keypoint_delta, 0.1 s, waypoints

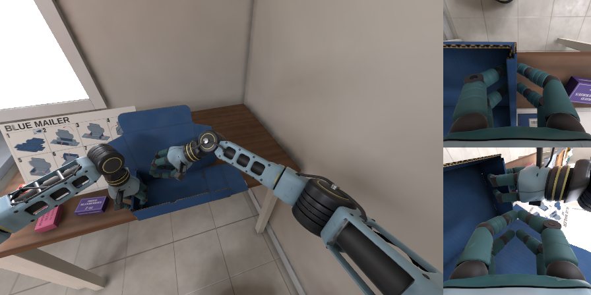R -216 428 362, -86 50 -3, -50 -87 -1, 0, tips 18 -6 131, 19 8 132, -19 5 131, -19 -12 131. L -304 539 303, 0 100 0, -96 0 -28, 4, tips 19 4 129, 19 -15 130, -19 -15 130, -19 5 128. Base. Head 4 42. Camera 1360, 0 67 74, 100 0 0

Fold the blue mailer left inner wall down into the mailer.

R500501500501500500500500500t500505498i500494497m500496497r500505498 L501502496503500501494500499t500489495i500517493m500517493r500484491 B501499500 E496501
